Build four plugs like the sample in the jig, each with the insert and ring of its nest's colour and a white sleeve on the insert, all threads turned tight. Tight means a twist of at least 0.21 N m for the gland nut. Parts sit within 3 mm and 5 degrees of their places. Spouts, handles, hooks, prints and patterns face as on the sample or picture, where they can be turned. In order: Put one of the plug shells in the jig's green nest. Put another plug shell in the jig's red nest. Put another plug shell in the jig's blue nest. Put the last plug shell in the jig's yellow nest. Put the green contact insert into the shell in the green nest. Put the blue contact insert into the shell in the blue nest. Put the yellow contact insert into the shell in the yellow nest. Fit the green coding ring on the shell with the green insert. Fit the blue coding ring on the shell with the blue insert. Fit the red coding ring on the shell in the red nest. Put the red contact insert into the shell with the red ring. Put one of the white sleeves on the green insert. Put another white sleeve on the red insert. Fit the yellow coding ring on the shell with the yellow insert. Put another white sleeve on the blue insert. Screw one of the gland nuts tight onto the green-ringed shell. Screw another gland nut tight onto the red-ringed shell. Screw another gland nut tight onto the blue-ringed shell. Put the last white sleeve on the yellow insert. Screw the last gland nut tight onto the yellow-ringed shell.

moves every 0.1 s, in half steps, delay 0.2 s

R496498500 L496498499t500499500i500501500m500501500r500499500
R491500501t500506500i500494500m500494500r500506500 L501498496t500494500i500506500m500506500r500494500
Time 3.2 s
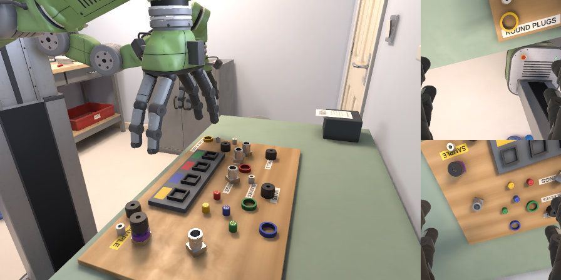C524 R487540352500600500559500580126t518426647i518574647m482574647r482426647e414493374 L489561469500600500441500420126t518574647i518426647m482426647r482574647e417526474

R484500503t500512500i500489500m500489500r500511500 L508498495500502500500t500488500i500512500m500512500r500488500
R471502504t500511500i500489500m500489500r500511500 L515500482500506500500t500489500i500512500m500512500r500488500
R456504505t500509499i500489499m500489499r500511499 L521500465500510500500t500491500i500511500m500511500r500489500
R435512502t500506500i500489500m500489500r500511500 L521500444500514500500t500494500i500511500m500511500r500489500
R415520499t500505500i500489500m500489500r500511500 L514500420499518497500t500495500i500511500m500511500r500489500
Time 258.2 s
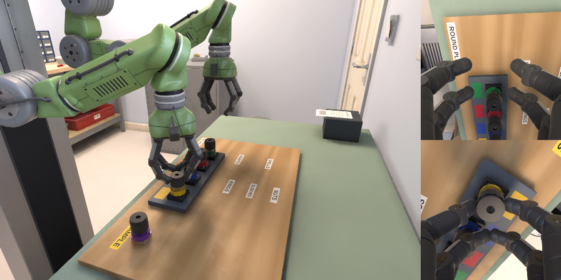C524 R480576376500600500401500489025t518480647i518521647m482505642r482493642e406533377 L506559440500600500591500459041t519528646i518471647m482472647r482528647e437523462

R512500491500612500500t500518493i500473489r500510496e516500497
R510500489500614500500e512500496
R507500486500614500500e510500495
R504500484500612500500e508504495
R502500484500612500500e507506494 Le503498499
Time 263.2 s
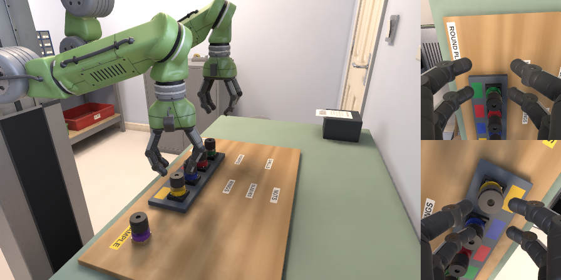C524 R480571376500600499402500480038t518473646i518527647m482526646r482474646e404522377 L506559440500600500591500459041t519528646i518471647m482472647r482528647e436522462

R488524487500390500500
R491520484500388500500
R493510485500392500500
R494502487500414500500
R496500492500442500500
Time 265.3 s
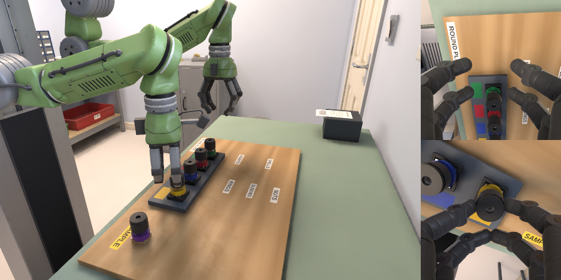C524 R476576371500600500511500401025t518479646i518520646m482506641r482494641e400525376 L506559440500600500591500459041t519528646i518471647m482472647r482528647e436522462

R503500514500602500500e509522503
R505500515500610500500e514518503 Le503502499
R508500514500612500500
R511500510500612500500
R514500509500612500500
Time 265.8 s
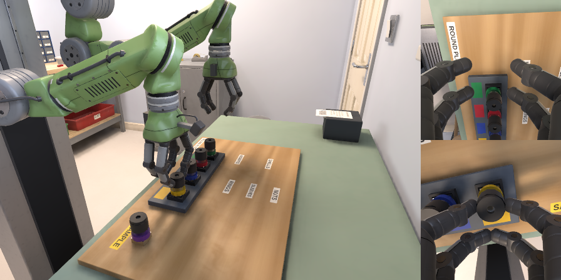C524 R477576374500600500440500420025t518480646i518521647m482506642r482494641e402532377 L506559440500600500591500459041t519528646i518471647m482472647r482528647e437523462

R515500506500612500500e519506501
R515500501500612500500e520502499
R514500497500612500500e520502499
R515500495500612500500e518502498 Le503500499
R512500491500612500500e514498497
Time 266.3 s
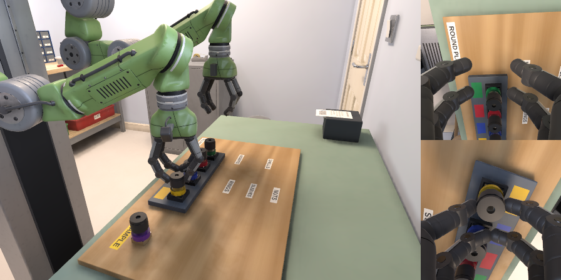C524 R481576376500600500401500511025t518480646i518521647m482506642r482494641e407535377 L506559440500600500591500459041t519528646i518471647m482472647r482528647e437523462

R510500489501612498500e512502496 Le503498499
R507500486501612498500e511504493
R504500484500612500500e507502494
R500500483500612500500e505500493
R497500484500612500500e502504494
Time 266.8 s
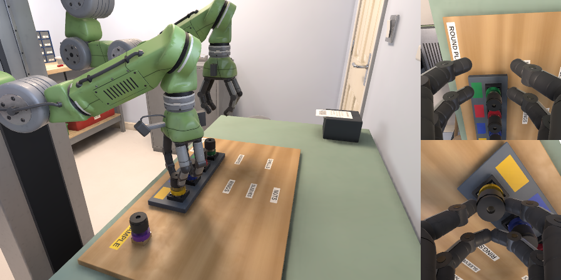C524 R485576373500600500459500591025t518480646i518521647m482506642r482494641e411535376 L506559440500600500591500459041t519528646i518471647m482472647r482528647e437523462

R495500485500612500500e498502493
R491500484500614500500e494500493
R488500487500612500500e489498496
R484500490500612500500e488502498
R484500492498612499500e488506498
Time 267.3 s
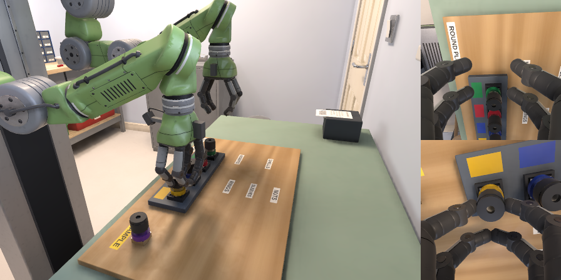C524 R484576369499600500558500582025t518480646i518521647m482506642r482494641e411535375 L506559440500600500591500459041t519528646i518471647m482472647r482528647e437523462

R483500494498614499500e485506499
R481500499500612500500e487502501
R482500502500612500500e487502501
R483500505500612500500e487508501
R484500509500608500500e490516503
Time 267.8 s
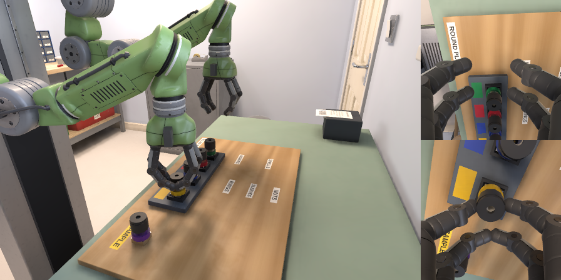C524 R480576367500600500600500492025t518480646i518521647m482506642r482494641e407536374 L506559440500600500591500459041t519528646i518471647m482472647r482528647e437522462

R488500509500592500500e495518502 Le503500499
R491500507500570500500
R494500504500538500500
hold
hold
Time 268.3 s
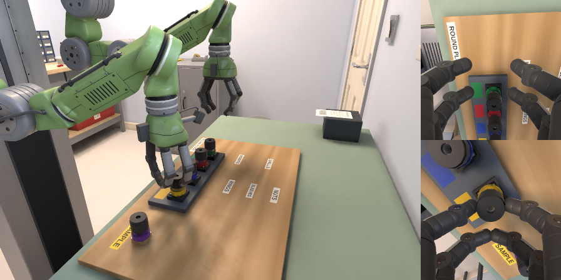C524 R477576369500600500557500418025t518480647i518521647m482506642r482494641e405539375 L506559440500600500591500459041t519528646i518471647m482472647r482528647e437522462

Rt501513495i499481493m500494497r500506497
R498500499500496500500t500505498i500493498m500498499r500502499
R499498497500488500500t500499500i500501500m500501500r500499500
R499498497500478500500t500499500i500501500m500501500r500499500
R502498494498460499500t500498500i500502500m500502500r500498500
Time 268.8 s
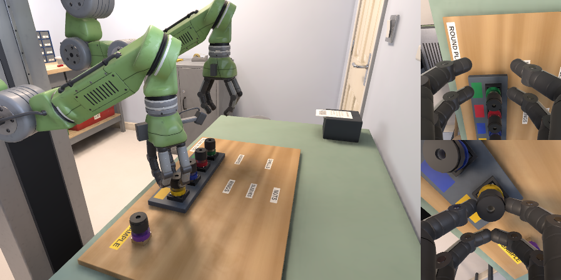C524 R477576369500600501553500415026t518479647i518521647m482506642r482494642e405539375 L506559440500600500591500459041t519528646i518471647m482472647r482528647e437523462

R505498493500442500500t500498500i500502500m500502500r500498500
R509498493500418500500t500495500i500505500m500508502r500492502
R513498494500400500500t500495500m500514503r500487503
R514500497500392500500t500497500i500502500m500515504r500486504
R513498499501392498500t501500500m500511503r500489503e509476499
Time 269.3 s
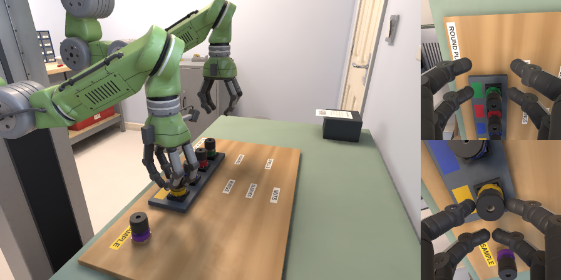C524 R479576367500600500585500447034t518475647i518525647m482509642r482490642e406537375 L506559440500600500591500459041t519528646i518471647m482472647r482528647e437523462

R515498501501392498500t500501500m500507502r500493502
R513498505500392500500r500496501
R512500509500390500500
R511498510501392498500
R508494514501392498500m500501500r500499500
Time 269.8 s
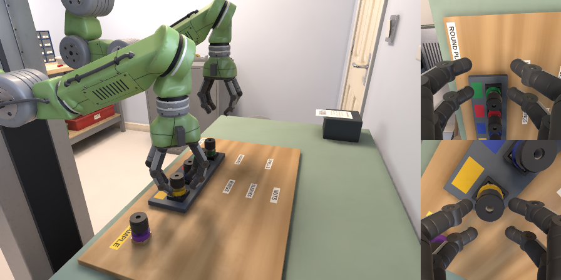C524 R483576367499600500590500544038t518473647i518527647m482525647r482475646e408531375 L506559440500600500591500459041t519528646i518471647m482472647r482528647e436522462

R505488515500390500500
R503480516500390500500
R498472516500390500500e502484505
R494480517501392498500e500498504
R492492516500392500500e498504506
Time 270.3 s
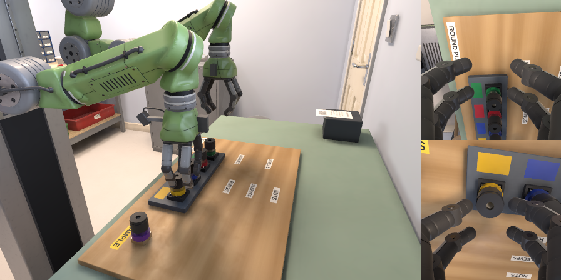C524 R485574371499600500511500599038t518473647i518527647m482526647r482474647e410525376 L506559440500600500591500459041t519528646i518471647m482472647r482528647e436522462

R490498516500390500500e494504504
R488502510500394500500e492506504
R487518506500416500500
R490530505500442500500
R495522502500470500500
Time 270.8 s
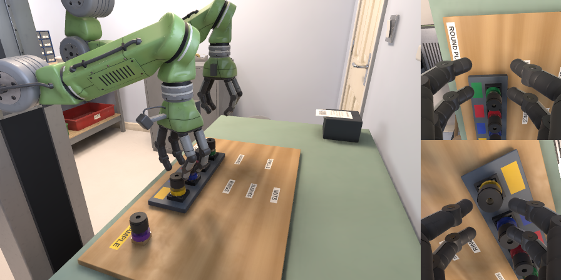C524 R484572375500600500422500562038t518473647i518527647m482526647r482474647e408526377 L506559440500600500591500459041t519528646i518471647m482472647r482528647e436522462

hold
hold
hold
Rt500506500i500494500m500494500r500505500
Rt500512500i500488500m500489500r500511500
Rt500512500i500487500m500488500r500512500
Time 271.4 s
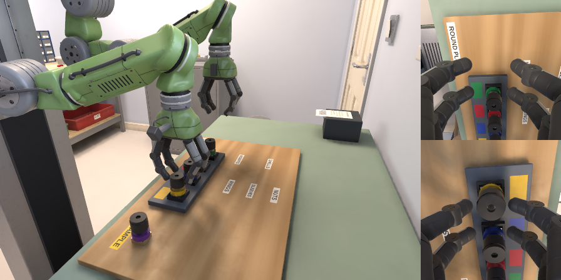C524 R483576375500600500408500539038t518473647i518527647m482526647r482474647e407527377 L506559440500600500591500459041t519528646i518471647m482472647r482528647e436522462

Rt500503499i500497499m500498499r500502499
Rt500510495i500484493m500489495r500511495
Rt500520490i500469484m500477487r500523487
R497500501t500527486i500461478m500469481r500531482
Rt500526487i500463480m500477487r500522487
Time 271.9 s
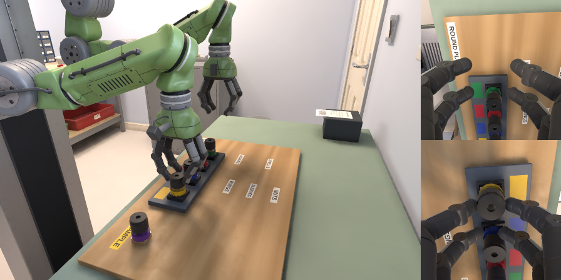C524 R483576375500600500408500539027t518479647i518522647m482516645r482484645e407527377 L506559440500600500591500459041t519528646i518471647m482472647r482528647e436522462

R498498499500514500500t500528487i500461479m500479489r500521489
R503500497500538500500
R507500494501570498500
R508500490500596500500
R507500486500612500500
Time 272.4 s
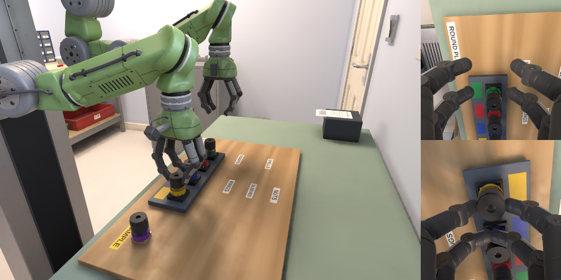C524 R483576375500600500414500550024t518481646i518521646m482505641r482495641e407528377 L506559440500600500591500459041t519528646i518471647m482472647r482528647e436522462

R506500485500618500500
R502500484500618500500
R497500484500618500500
R493500485500616500500
R491500484500616500500e498512495
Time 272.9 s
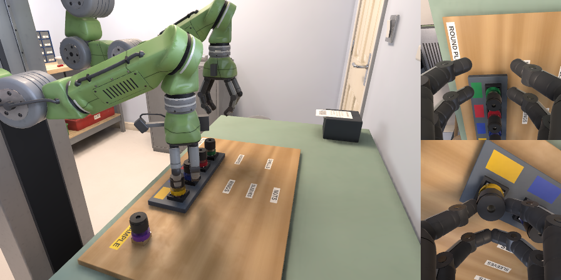C524 R485576371500600500496500600024t518481646i518521646m482505641r482495641e411533376 L506559440500600500591500459041t519528646i518471647m482472647r482528647e436522462

R488500487500616500500e493504495
R484500490500618500500e490504498
R483500494500610500500e488502498
R484498496500596500500e489500500
R488500498500578500500e491500501
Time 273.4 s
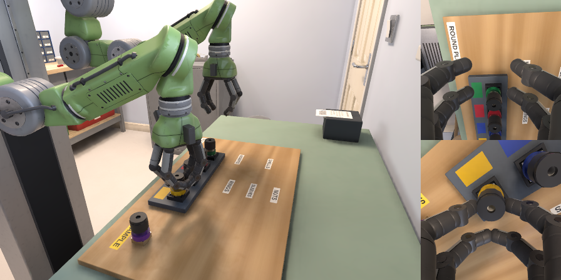C524 R483576367500600500586500551024t518481646i518521646m482505641r482495641e410536374 L506559440500600500591500459041t519528646i518471647m482472647r482528647e436522462

R490500498498558499500e493502502
R494498500498538499500e496500500
hold
R498500499
hold
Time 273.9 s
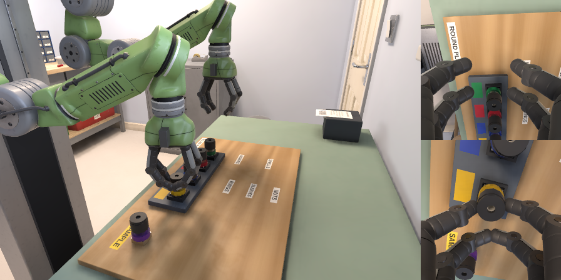C524 R480576367500600500599500489024t517481646i518521646m482505641r482495641e407536375 L506559440500600500591500459041t519528646i518471647m482472647r482528647e436522462

hold
R496498500500522500500
R493498502500538500500
R496500500501530498500
Rt502528487i499461479m500479487
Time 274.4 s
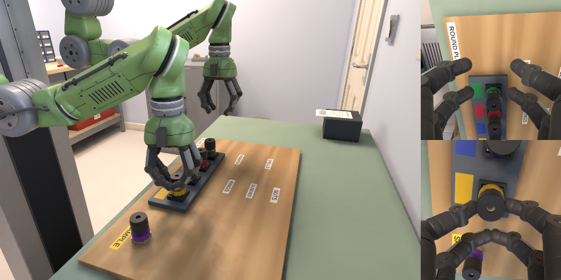C524 R480576367499600500598500478024t517481646i518521646m482505641r482495641e407536375 L506559440500600500591500459041t519528646i518471647m482472647r482528647e436522462

R498498499500504500500i499461479
Ri498461479
Ri498461479
R497500501500504500500i498461479
R496500500500518500500i498461479
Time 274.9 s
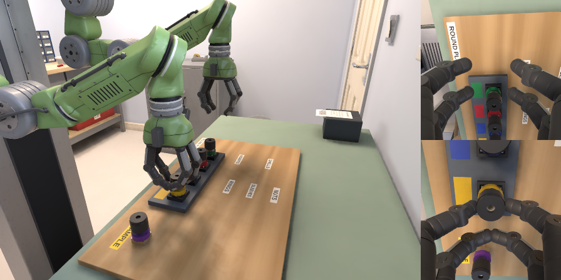C524 R479576367500600500596500471024t517480646i518521646m482505641r482495641e407537375 L506559440500600500591500459041t519528646i518471647m482472647r482528647e436522462

R495498502500530500500i498461479
R496498500500524500500i498461479
Ri498461479
Ri498461479
Ri498461479
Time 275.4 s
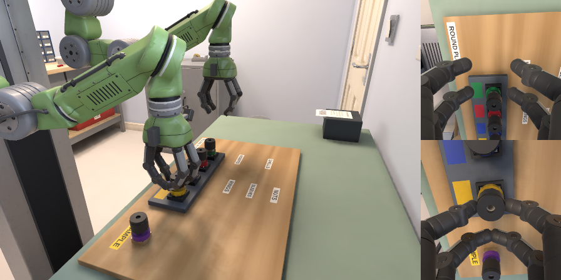C524 R479576367500600500591500458024t517480646i518521646m482505641r482495641e406538375 L506559440500600500591500459041t519528646i518471647m482472647r482528647e436522462

Rt501522491i498469486m500484491r500516491
R500500500500500500500t501508498i499489497m500494498r500506498
Rt500499500i500501500m500501500r500499500
R497500501500500500500t500499500m500501500r500499500
R497500501t500499500i500502500m500501500r500499500
Rt500499500i500502500m500502500r500498500
Rt501495499i500505500m500508501r500492501
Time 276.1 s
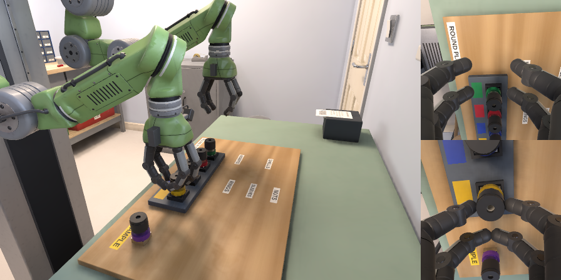C524 R479576367499600500591501459029t517478647i518523647m482507642r482493642e406538375 L506559440500600500591500459041t519528646i518471647m482472647r482528647e436522462

R498498499t501488499i500511500m500519503r500481503
R498494499t501484500i500515500m500525504r500475504
R497482501t501489500i500511500m500523503r500478503
R495468507500498500500r500485502
R488454526498486499500
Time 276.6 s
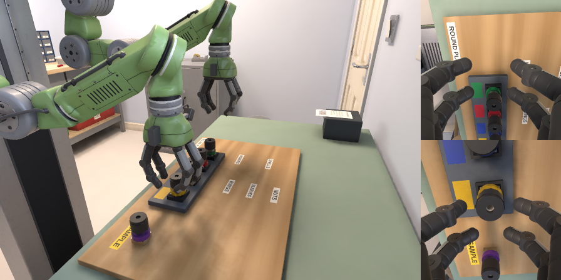C524 R479576367499600500591501458054t518464646i518534647m482526646r482473646e406538375 L506559440500600500591500459041t519528646i518471647m482472647r482528647e436522462

R478448549500470500500m500504500
R471454573500452500500
R470466583500440500500r500499500
R474482571500448500500
R481494551502464501500
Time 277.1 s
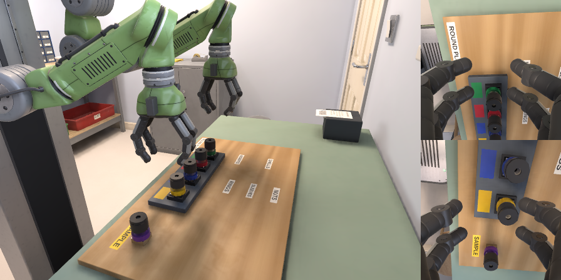C524 R475564379500600500599500484060t518462646i518538647m482538646r482463647e403530378 L506559440500600500591500459041t519528646i518471647m482472647r482528647e436522462

R490500526502480501500
R495500507
hold
hold
hold
